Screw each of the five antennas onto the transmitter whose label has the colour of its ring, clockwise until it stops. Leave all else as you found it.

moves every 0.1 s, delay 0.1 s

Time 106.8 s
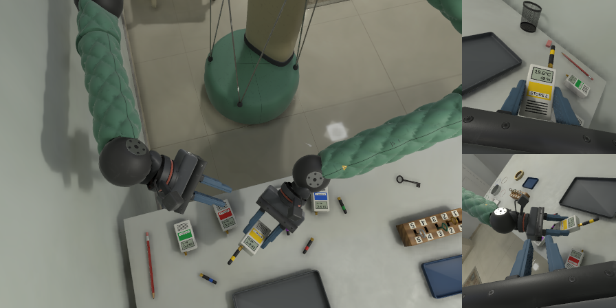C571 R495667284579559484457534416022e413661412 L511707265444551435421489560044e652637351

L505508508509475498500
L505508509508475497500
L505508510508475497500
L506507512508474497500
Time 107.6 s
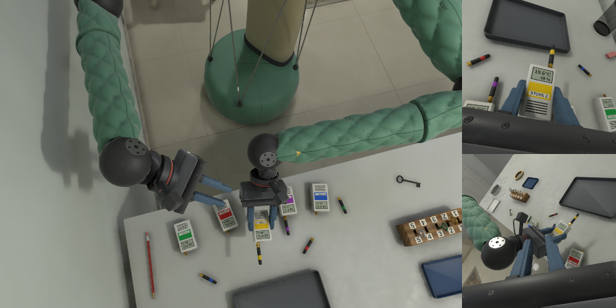C571 R495667284579559484457534416022e413661412 L517715273503570429402489485044e638655344

L506511516505478494500
L505515513504483495500
L503519509502489497500
R501498502 L502521506501494498500
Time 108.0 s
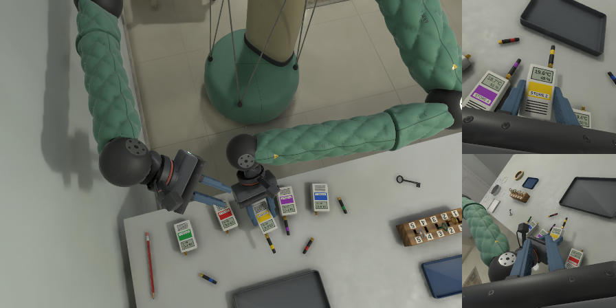C571 R495667284579559484457534416022e413661412 L520721279528574438410498456044e628666341

L501517504
L500513502
L499507501500500500500
L499502501
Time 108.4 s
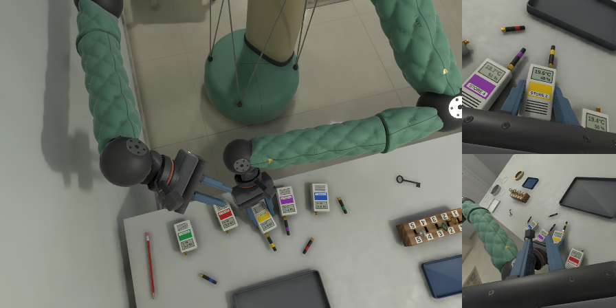C571 R495667284579559484457534416022e413661412 L520729280531574440412500453044e625670342

hold
hold
L501498501500500500516
hold
R499498502 L500498501
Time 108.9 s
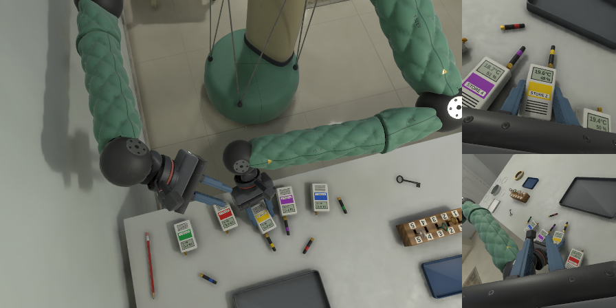C571 R495667284579559484457534416022e413661412 L520729280531574440412500453045e625671342

hold
hold
hold
R500499501495497501500 L500492501
R500500500489493503500 L501484501
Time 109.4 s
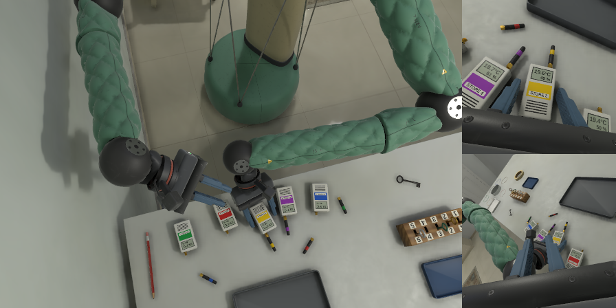C571 R495667284579559484457534416022e413661412 L520729280531574440412500453060e625671342

R499501498481486504500 L503477499500503500500
R498503497473480506500 L507474497500508500462
R498505496466476507500 L515477493501514501500
R497505496461474508500e512502495 L521482489501520501500
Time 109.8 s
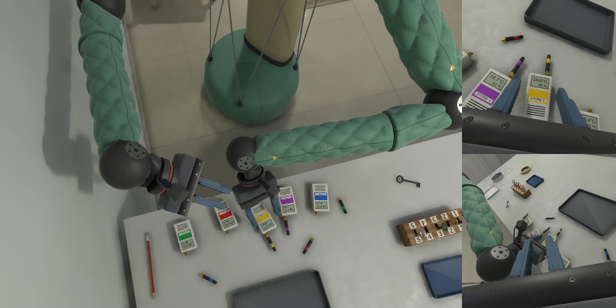C571 R494668283579559483474507404022e415662411 L522722279528574439409500458052e628666342

R497505495458472509500e512501495 L526488487501525501500
R496505495458471510500e514501495 L529494488501528500500
R497506495459472510500e515501494 L531497489501528500500
R497506495459472510500e515501494 L532497489500529500500
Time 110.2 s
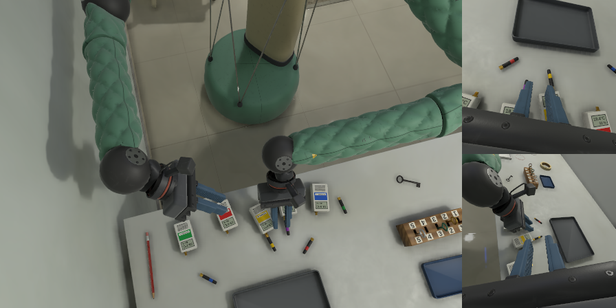C571 R493672280579558481522444420022e418664411 L534717273502575434400500497022e650640350

R497506495461474509500e515501493 L532498491499529501500
R497504496466477508500e514499494 L532498493499528501500
R498502498474483507500 L531496494498525501500
R499501499483489505500 L528497496497522502500
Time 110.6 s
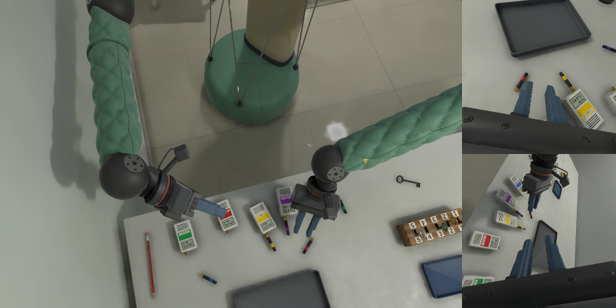C571 R492675277579557479549419467022e419666411 L546717269478575437406500533022e660622358

R498500500491494502500 L520498498498516502500
R499499501 L514498499499510501500
L507498500499505500500
R500498502 L503498501499502500500
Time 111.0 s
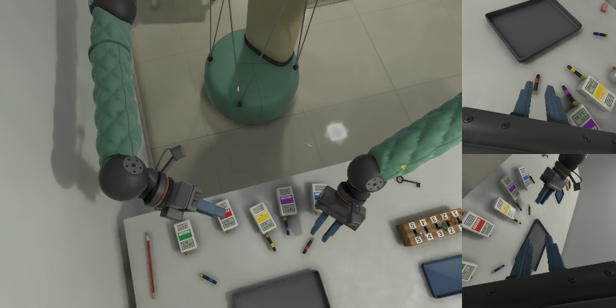C571 R492675276579556478555418487022e420666411 L555716268461572443417500555022e664610363

L500499502
hold
hold
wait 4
L498502501
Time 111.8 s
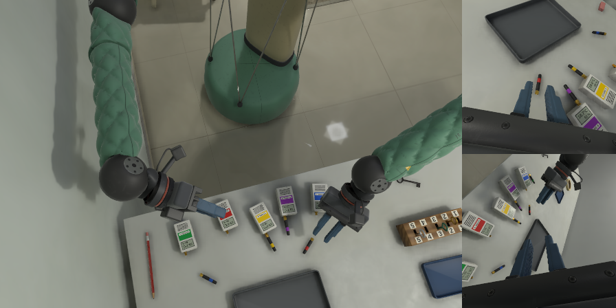C571 R492675276579557478555418486022e420666411 L556716267460572443418500557022e664609363

L497506500
L496512498
L496516496
L495519496
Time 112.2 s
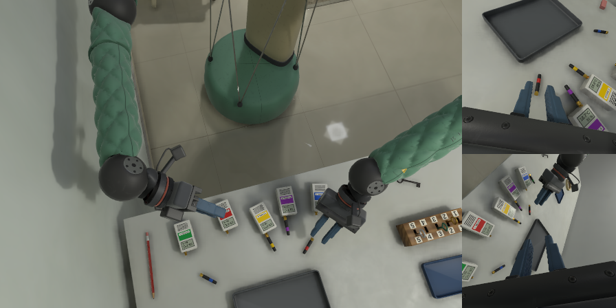C571 R492675276579557478555418486022e420666411 L554719266460572443418500557022e663612362

L496519496
L497514498
L498510500
R500498502 L499506501
